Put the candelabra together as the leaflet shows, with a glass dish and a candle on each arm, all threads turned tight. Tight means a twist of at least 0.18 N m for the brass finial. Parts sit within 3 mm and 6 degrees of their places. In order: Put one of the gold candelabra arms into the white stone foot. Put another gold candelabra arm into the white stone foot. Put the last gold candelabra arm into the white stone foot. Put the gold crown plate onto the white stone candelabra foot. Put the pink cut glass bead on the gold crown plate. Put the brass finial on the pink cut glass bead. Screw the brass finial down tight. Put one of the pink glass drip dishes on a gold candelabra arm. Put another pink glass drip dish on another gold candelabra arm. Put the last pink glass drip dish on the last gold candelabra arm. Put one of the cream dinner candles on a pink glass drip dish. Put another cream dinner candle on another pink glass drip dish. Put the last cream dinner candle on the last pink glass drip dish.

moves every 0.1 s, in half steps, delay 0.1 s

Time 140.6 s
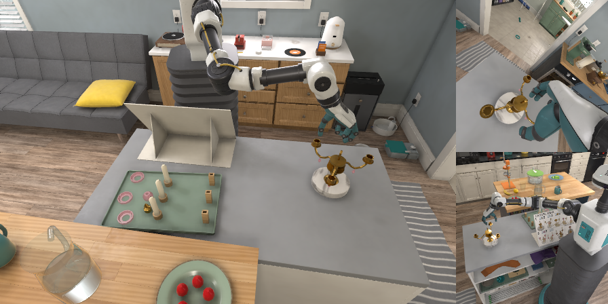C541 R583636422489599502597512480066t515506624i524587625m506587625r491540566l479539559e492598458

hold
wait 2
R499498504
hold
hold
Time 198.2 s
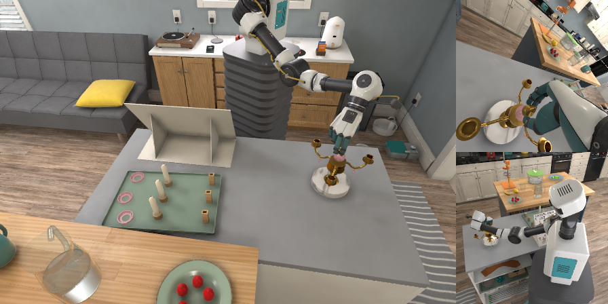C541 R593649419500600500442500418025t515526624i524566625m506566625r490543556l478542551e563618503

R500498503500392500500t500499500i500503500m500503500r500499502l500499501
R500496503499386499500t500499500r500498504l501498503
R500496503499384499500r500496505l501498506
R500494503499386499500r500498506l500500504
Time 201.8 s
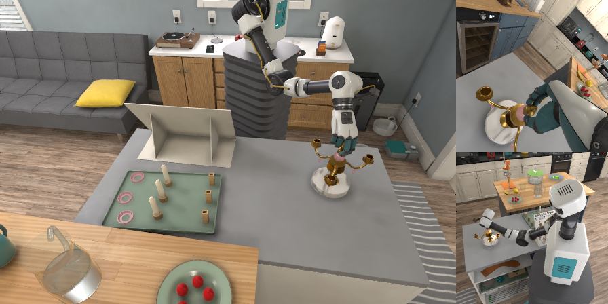C541 R593649419501600500490500401019t515529624i524564625m506564625r490540559l479540553e550630505

R497494503499600501500
R499494504499588501500t500511497r500501499l500501499
R497494503499572501500
R497496503500562500500
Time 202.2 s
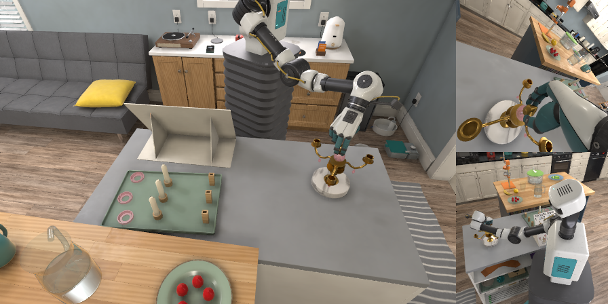C541 R593649419500600500431500428019t515529624i524563625m506564625r490541557l478541552e563618503

R496494504500548500500r500501499l500501499
R497494506500526500500
hold
hold
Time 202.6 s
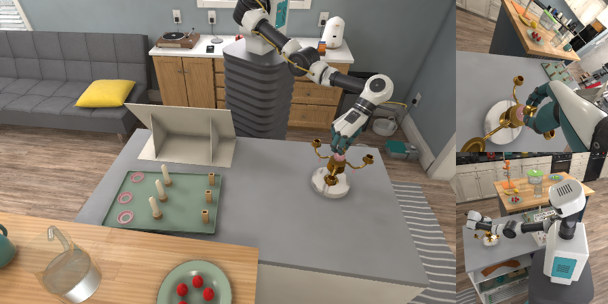C541 R593649419500600500414500449019t515529624i524563625m506564625r490542556l478542551e569605499

R499496504500484500500t500509498i499496499m500497499
R499496504500466500500t500503500i500499500m500499500
R497496506500442500500t500499500i500501500m500501500
R496496504500426500500t499497500i500503500m500503500
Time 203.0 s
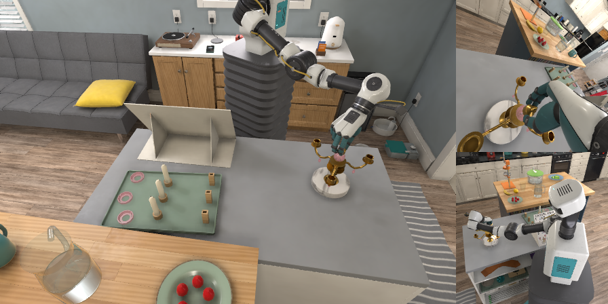C541 R593649419500600500420500441020t516529625i524564625m506564625r490542556l478542551e567609501

R497496503499416499500t499495500i500504500m500505500
R500498503499404499500
R500498503500392500500i500503500r500499502l500499501
R500496503500386500500m500501500r500499504l500498504
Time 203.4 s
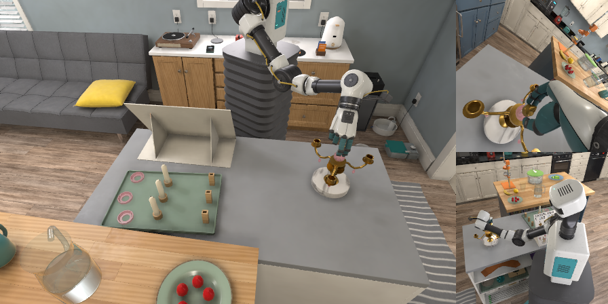C541 R592649419500600500474500404029t515524625i525568626m506569625r490542556l478542551e557626505

R500496503499386499500i499501500l501497504
R500496503500384497500r500499507l501499505
R500496503501386499500r500499505
R501494501501386499500r500499505l500500503
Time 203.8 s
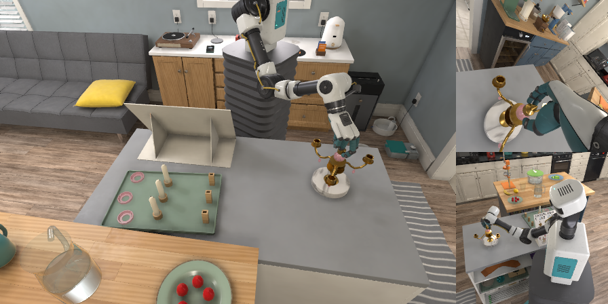C541 R592649419499600500550500414031t515523625i524570625m506569625r490541562l479539556e541632502

R503496503501386499500
R501494504500390497500l500500502
R500494503501398496500
R500494503503416497500
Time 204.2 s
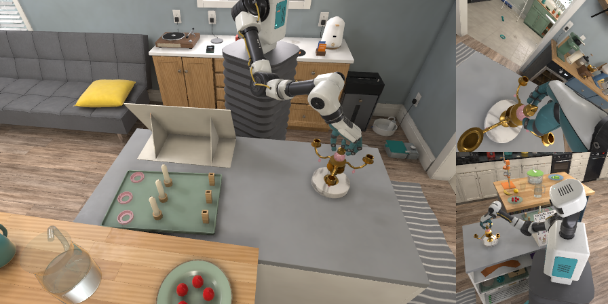C541 R593650419499600499597501474031t515523625i524570626m506569625r490540565l478539558e533625492

R500494503501432499500l501500501
R500496506500442500500
R500496506500448500500
R500494506500464500500
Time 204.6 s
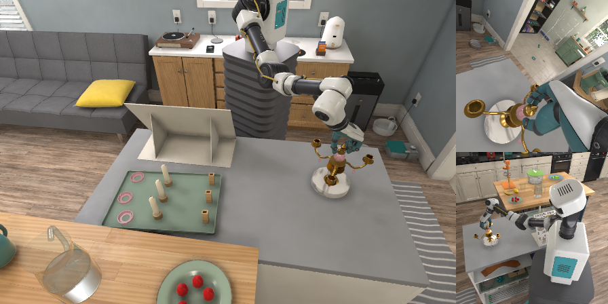C541 R593650419500600500598500521031t515523625i524570626m506569625r490540566l479540559e539612485

R500494506500484500500
R497496506500496500500
hold
hold
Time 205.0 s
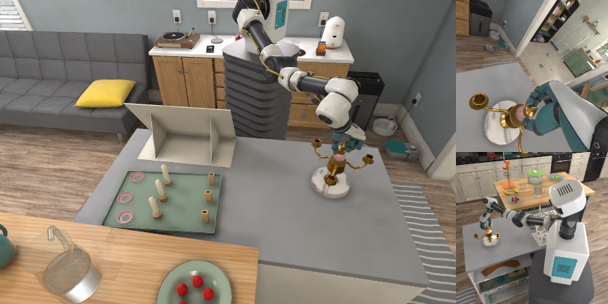C541 R593649419500600500595500533031t515523625i524570626m506569625r490540566l479540559e543604483

hold
R500496503500508500500t500505500i500496500m500496500
R500496503500516500500t500507500i500495500m500495500
R499496504500536500500i500494500m500495500
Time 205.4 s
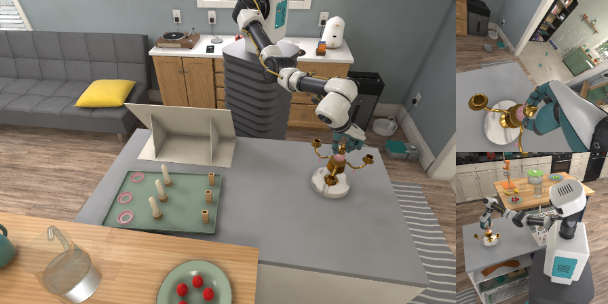C541 R593649419500600500596500529027t515525625i524568626m506568625r490540566l479540559e543605483

R499494504500554500500t500506500i500494500m500495500
R499496507500564500500t501503499i500498499m500499499
R499496504500578500500t502507497i499497498m500497498r500500499l500500499
R499498504500592500500t502512496i499495498m500495497r500500497l500500497
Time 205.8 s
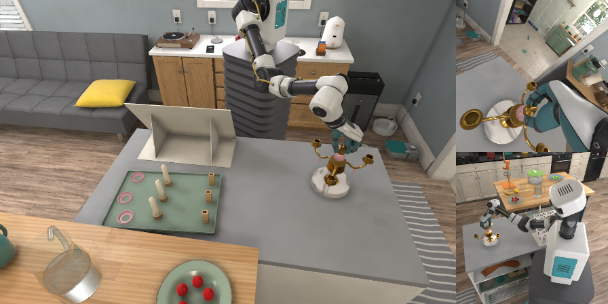C541 R593649419500600500600500492021t514529625i524565626m506566626r490540566l479540559e535617487

R501496504500602500500m500493498
R501494504500604500500r500500497
R501494504499604501500r500500497l501500498
R500496503499602501500i499494498l501501498
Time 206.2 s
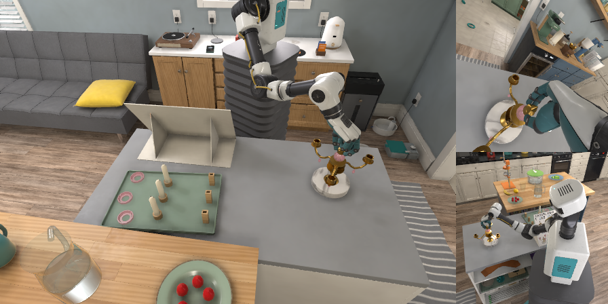C541 R593649419500600501572500430020t515530624i524565625m507565626r490540562l479540557e533629496

R500496503499604501500r500500497l500501498
R500494503499604501500r500500497l500500498
R500494503499604501500
R500494503500602503500r499501498l500500498
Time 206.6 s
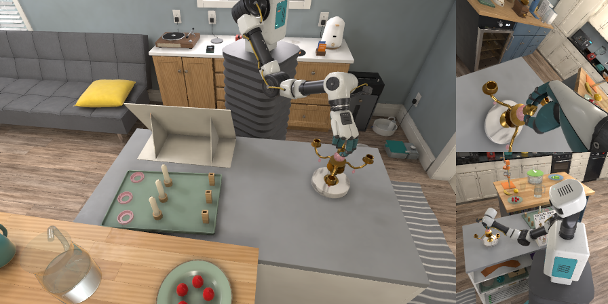C541 R593650419501600500508500400019t515530624i524564625m507565626r491540559l479540554e546632505

R499494501501604501500
R499494501499602501500
R497494503499588501500t502511497r500501499l500501499
R499494504499572501500
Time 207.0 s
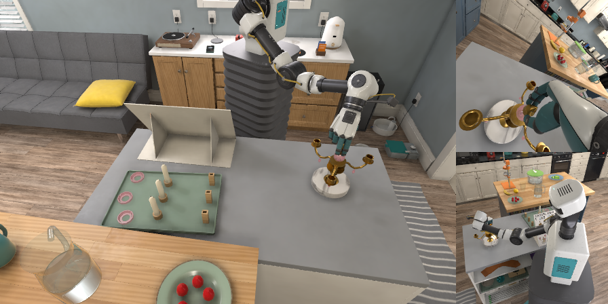C541 R593650419500600500441500419019t515529624i524564625m507564625r490541558l478540552e560622504

R497494503500562500500
R497494503500548500500r500501499l500501499
hold
hold
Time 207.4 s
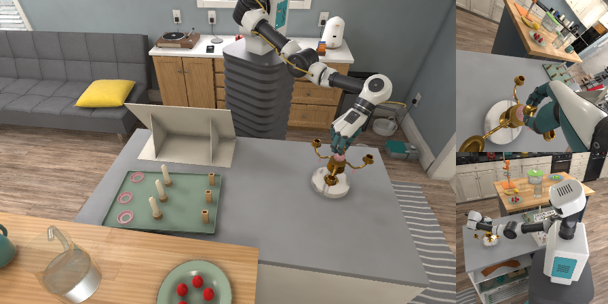C541 R593650419500600500415500448020t515529624i524564625m507564625r490542556l478542551e568606500

hold
R499494504500486500500t501509498i499497499m500497498r500501500
R499496504500468500500t500503500i500499500m500499500
R499496504500444500500t500499500i500501500m500501500r500499500
